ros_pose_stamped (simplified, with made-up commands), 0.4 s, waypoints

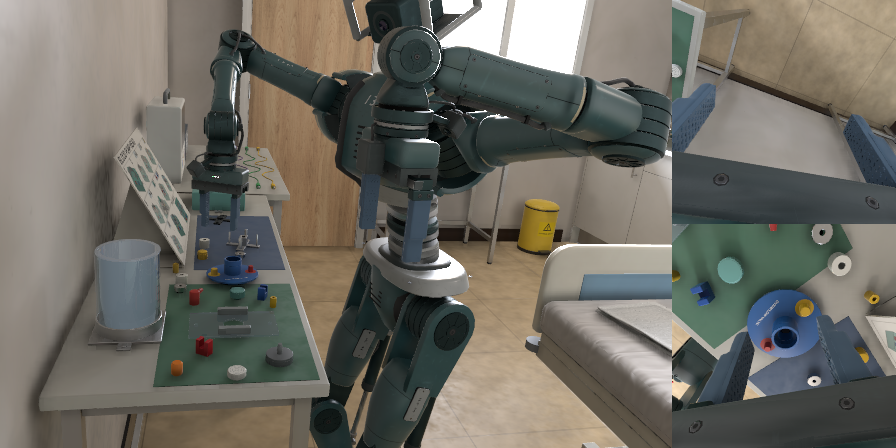R 371 -137 150, 0 0 -100, 84 -54 0, 55. L 279 472 327, 1 1 -100, -1 100 1, 110. Base. Camera 591 1067 544, -36 -88 -30, -93 35 8
right_pose: {position: {x: 0.3713, y: -0.1368, z: 0.1498}, orientation: {x: -0.879, y: -0.478, z: -0.001, w: 0.001}}
right_gripper: {position: 0.0549}
left_pose: {position: {x: 0.2789, y: 0.4724, z: 0.3274}, orientation: {x: -0.004, y: 1.000, z: 0.003, w: 0.003}}
left_gripper: {position: 0.1100}
base: {forward: 0.0000, left: 0.0000, turn_left: 0.000}

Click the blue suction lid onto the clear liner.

right_pose: {position: {x: 0.3315, y: -0.1746, z: 0.0691}, orientation: {x: -0.898, y: -0.439, z: 0.003, w: 0.002}}
left_pose: {position: {x: 0.2787, y: 0.4724, z: 0.3276}, orientation: {x: -0.004, y: 1.000, z: 0.003, w: 0.003}}
